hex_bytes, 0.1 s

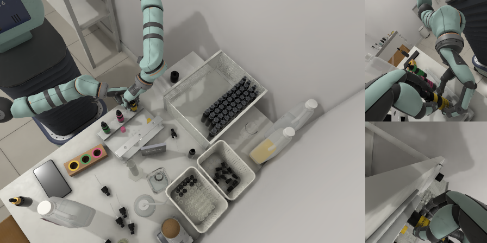R -118 882 431, 68 30 -67, 70 0 72, 18, tips 12 21 105, 20 52 105, 5 51 106. L -116 838 424, 1 100 0, 76 -1 65, 14, tips 14 -26 104, 20 -54 105, 5 -52 105. Base. Camera 928, 9 92 38, 100 -9 0

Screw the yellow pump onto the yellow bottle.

800800800800800800F488008008008008008008008008008057F98058057FCA75FF9800800800800800800800800800800800800
